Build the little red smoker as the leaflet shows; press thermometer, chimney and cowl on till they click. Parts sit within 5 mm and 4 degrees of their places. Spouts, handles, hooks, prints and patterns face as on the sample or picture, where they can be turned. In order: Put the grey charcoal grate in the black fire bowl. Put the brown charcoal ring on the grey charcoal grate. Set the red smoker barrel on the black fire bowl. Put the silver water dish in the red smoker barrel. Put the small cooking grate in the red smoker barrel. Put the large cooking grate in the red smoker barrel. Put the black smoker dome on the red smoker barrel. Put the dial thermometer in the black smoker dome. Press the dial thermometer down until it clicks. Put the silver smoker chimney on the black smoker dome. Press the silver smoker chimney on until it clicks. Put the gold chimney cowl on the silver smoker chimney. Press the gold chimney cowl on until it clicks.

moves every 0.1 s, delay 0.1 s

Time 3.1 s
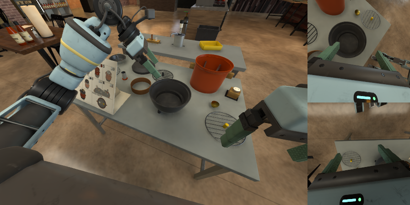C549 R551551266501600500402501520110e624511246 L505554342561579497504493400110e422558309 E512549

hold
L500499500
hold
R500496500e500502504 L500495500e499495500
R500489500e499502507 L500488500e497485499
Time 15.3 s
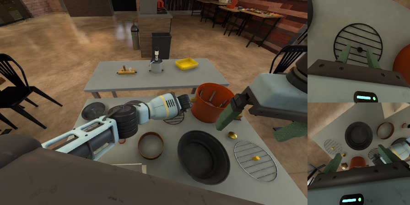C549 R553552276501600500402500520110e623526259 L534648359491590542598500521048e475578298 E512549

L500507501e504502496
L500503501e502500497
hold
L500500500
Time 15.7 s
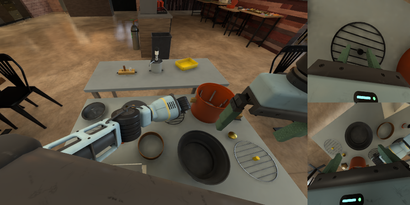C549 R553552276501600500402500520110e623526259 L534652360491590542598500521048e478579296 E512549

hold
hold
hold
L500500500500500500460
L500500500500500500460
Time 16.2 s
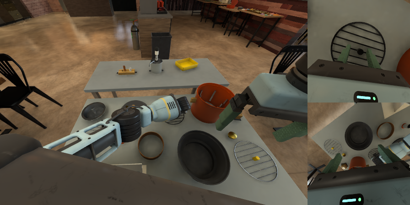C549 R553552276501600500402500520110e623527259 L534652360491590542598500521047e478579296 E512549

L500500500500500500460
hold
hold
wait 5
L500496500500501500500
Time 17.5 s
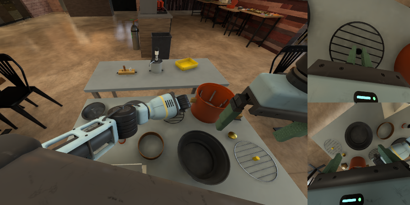C549 R553552276501600500402500520110e623526259 L534647360493590542599500515016e474578299 E512549

L503479499500515500500
L503477497500518500500
L503477496500519500500
L503478495500518500500
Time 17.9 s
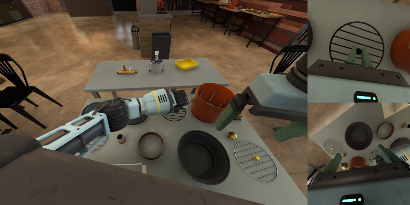C549 R553552276500600500402500520110e623526259 L535639359504590543600500491016e464577304 E512549

L504478493500518500500
L505479491500519500500
L505479490500519500500
L505479489500518499500
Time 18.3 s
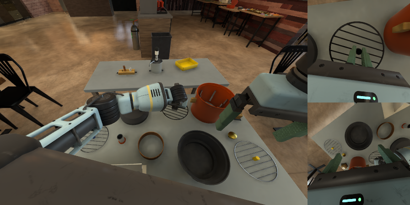C549 R553552276500600500402500520110e623526259 L537629356516590540593500463016e456573308 E512549

L505480488500518499500
L506481486500518500500
L506483484500519500500
L506484483500518500500
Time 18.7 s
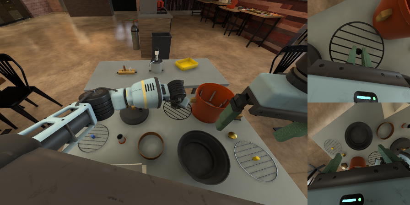C549 R553552276501600500402500520110e623527259 L539621350526590534579500439016e451570311 E512549

L506485482500518500500
L507486480500518500500
L507488479499519500500
L508489477500519500500
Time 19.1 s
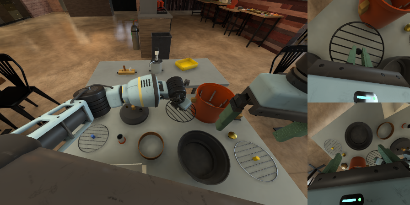C549 R553552276501600500402500520110e623526259 L542615342535590526560500420016e447568312 E512549

L507490477500519500500
L507492476500518500500
L507494476500518500500
L508495475500518500500
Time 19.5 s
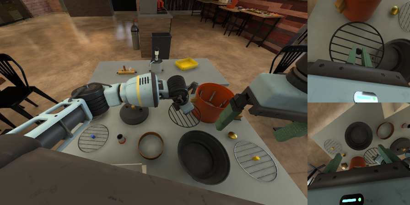C549 R553552276501600500402500520110e623526259 L545612333540590516538500407016e447566313 E512549

L508496474500519500500
L507498473500519500500
L507499472500519499500
L507500473499518500500
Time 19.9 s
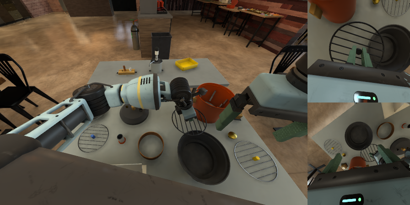C549 R553552276501600500402500520110e623526259 L548610320543590503507500400016e448566313 E512549

L507501473499518500500
L508502473500518500500
L507503472500518500500
L507504472500519500500
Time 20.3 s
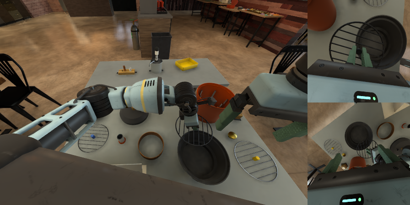C549 R553552276501600500402500520110e623526259 L551611308542590491480500402016e451567312 E512549

L507505472500519500500
L507506472500518499500
L506507473500518499500
L506507473500518500500
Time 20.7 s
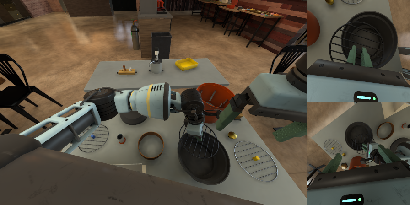C549 R553552276501600500402500520110e623526259 L554614296538590480453500412016e456569310 E512549

L506507474500517500500
L505506478500515500500
L504505483500512500500
L503503489500508500500
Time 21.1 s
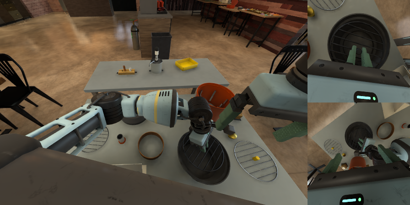C549 R553552276501600500402500520110e623526259 L557617286532590472433500426016e461571308 E512549

L501502494500504500500
L500500497
hold
L500499500500500500500
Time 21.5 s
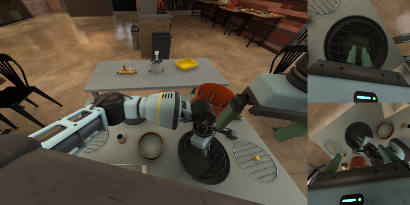C549 R553552276501600500402500520110e623526259 L557618283530590470429500429016e464571307 E512549

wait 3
L500510500500501499500
L500521499
L500529499
L500530500
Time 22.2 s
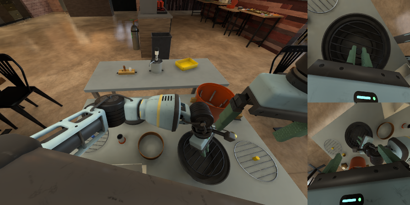C549 R553552276501600500402500520110e623526259 L557623283531590469428501430016e463573306 E512549

L500526500
L500519500
L500514500
L500512500
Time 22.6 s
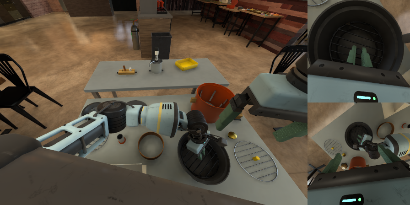C549 R553552276501600500402500520110e623526259 L557634283531590469428501430016e464579303 E512549

L500509500
L500506500
L500504500
hold
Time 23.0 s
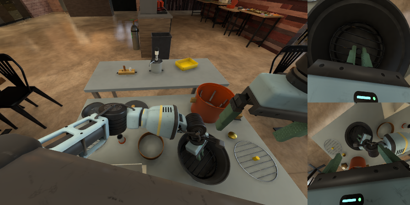C549 R553552276501600500402500520110e623526259 L557638283530590470428500430016e464580302 E512549

hold
L500504500499500499519
hold
hold
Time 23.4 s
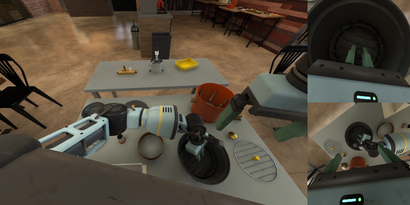C549 R553552276501600500402500520110e623527260 L557638283530590469428500430028e464580302 E512549

hold
hold
hold
L499494500
L500483500
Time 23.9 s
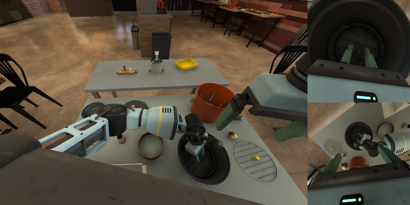C549 R553552276501600500402500520110e623526259 L557639283531590469428500430035e464581302 E512549

L500470500
L500461500
L497462502500498500500
L493472504500496500500
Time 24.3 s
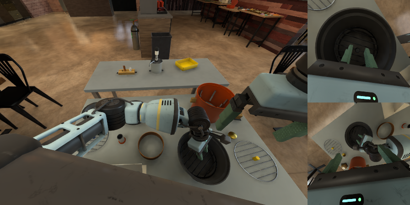C549 R553552276501600500402500520110e623526259 L557625283531590469429501430035e463576305 E512549

L485481508500493500500
L476486513499489500500
L468488517499485499500
L461490520499482499500
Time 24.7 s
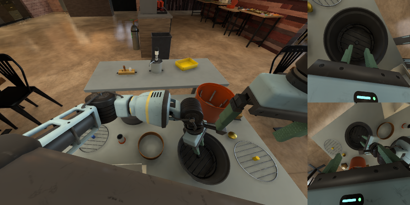C549 R553552276500600500402500520110e623527259 L549617287535590473439501421035e455572309 E512549

L457493522499481499500
L457497522499481499500
L457502522499481499500
L457506523499481499500
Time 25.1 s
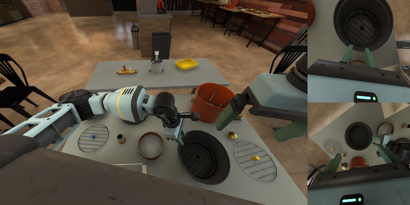C549 R553552276500600500402500520110e623527259 L531614297544589484464501407035e433572311 E512549

L457511523500481499500
L457515522500481500500e453501486
L458519521500481499500
L460522521500482499500
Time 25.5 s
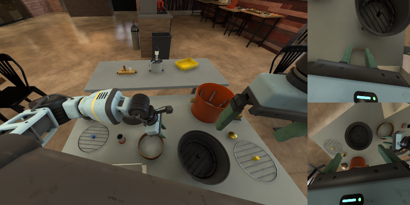C549 R553552276500600501402500520110e623527259 L512619307548588497492501400035e411573307 E512549

L461527520500482499500
L463529519500481499500
L469528516500483499500
L477523513500487500500
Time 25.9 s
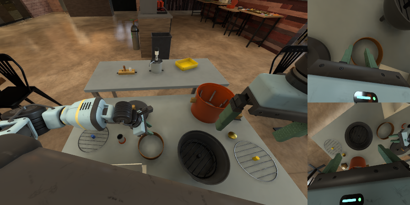C549 R553553276500600500402500520110e623527259 L496631315549587510520500402035e395576297 E512549

L484517509500492500500
L491510505500495500500
L496505502
hold
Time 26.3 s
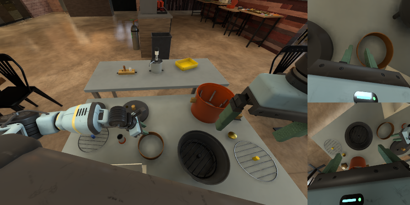C549 R553553276501600500402500520110e623527259 L490637318548587515531500405035e390578292 E512549

hold
hold
L500500500
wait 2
L502509500
L504518501501499499500e505507500
L506523501
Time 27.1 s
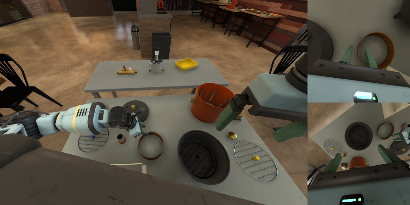C549 R553553276501600500402500520110e623527260 L490639319547587515531500405035e390579292 E512549

L506522502
L505520501
L504517501
L502511501
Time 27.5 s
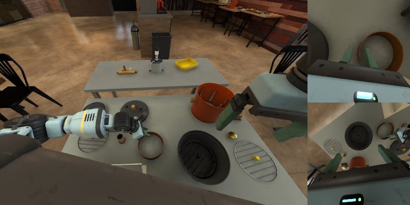C549 R553552276501600500402500520110e623526259 L493648319548586516531500405035e393583291 E512549

L501505500
L501502500
hold
hold
